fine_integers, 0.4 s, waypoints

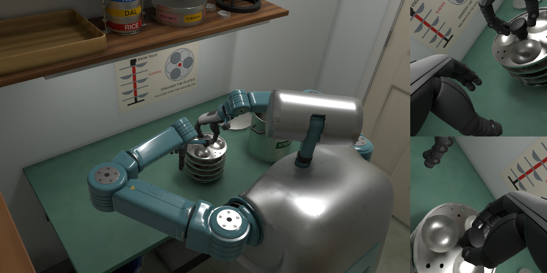R 552 -81 180, 0 -1 -100, 93 37 -1, 35, tips 15 22 124, 22 72 125, 4 72 125. L 510 79 192, 0 0 -100, -94 34 0, 70, tips 15 -5 124, 21 -89 126, 4 -89 125. Base. Camera -269 620 1042, 60 -51 -62, -61 -79 6
55241,-8098,18042,17621,26005,-124,3465,1476,2250,12355,2156,7238,12518,376,7191,12478,51038,7860,19234,-18037,25682,48,6988,1522,-451,12443,2104,-8946,12561,380,-8932,12538,0,0,0

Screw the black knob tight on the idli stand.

55326,-8245,18202,6132,30840,-35,3811,1502,2092,12363,2159,7273,12516,376,7329,12481,51058,7890,19198,-18044,25681,60,6969,1533,-429,12444,2099,-9007,12554,377,-8878,12491,14,23,3
